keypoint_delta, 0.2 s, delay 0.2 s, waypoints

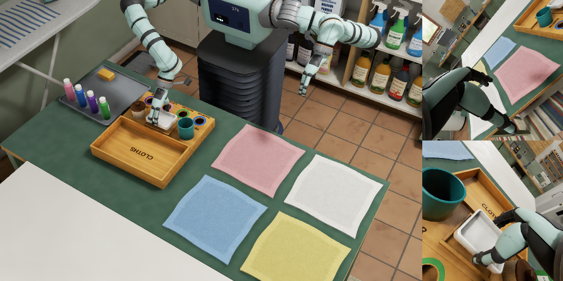R -204 1254 1253, 1 100 0, -52 0 -86, 65, tips 14 2 105, 17 80 105, 3 80 105. L 314 1097 1245, 0 100 0, 53 0 85, 81, tips 13 10 103, 18 -89 104, 3 -89 105. Base. Camera 1333, -1 74 67, 100 2 0

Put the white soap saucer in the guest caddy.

R500508500493500488507500513t499520499i500487500m500493500 L500500500500500500500500500 B500500500
